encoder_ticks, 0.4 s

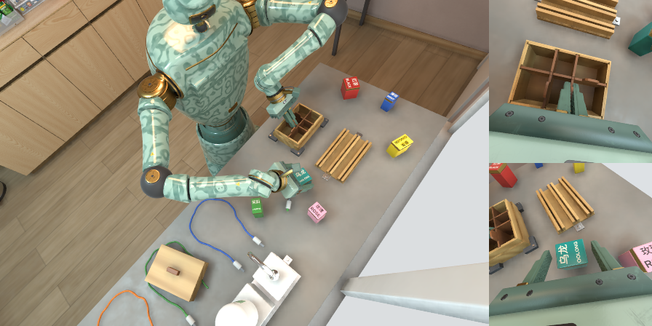R joints 103 46 -98 92 -77 47 -51, 619 -119 64, 24 68 -69, 94 -33 0, 76. L joints 116 18 -110 130 -155 102 86, 459 47 47, 54 0 -84, 0 -100 1, 3. Torso joints 195. Base. Camera 792 -409 870, -40 23 -89, 74 65 -17
3218,2569,933,3092,1173,2580,1466,76,3364,2253,798,3528,281,3208,3028,3,195,0,0,2048

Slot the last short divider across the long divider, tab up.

3219,2569,934,3091,1173,2582,1465,45,3364,2248,797,3525,283,3210,3026,37,195,0,0,2048
